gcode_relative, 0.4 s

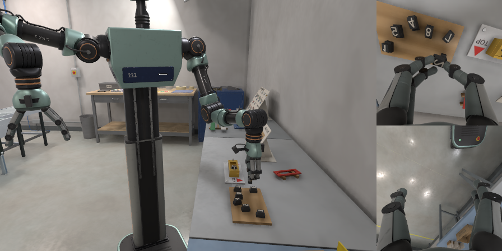R 384 -404 318, 0 0 -100, 0 100 0, 126, tips 0 -75 146, 12 74 147, -12 74 147. L 484 307 92, 1 1 -100, -95 32 0, 13, tips 0 16 145, 12 -17 147, -12 -11 144. Base. Camera 1158 -241 534, -89 37 -27, 38 92 -1

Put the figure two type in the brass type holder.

T1 G91 G1 X-0.4 Y0.1 Z0.2
T2 G91 G1 X-78.0 Y16.8 Z2.1 A0.0 B-1.2 C42.7 S0.2
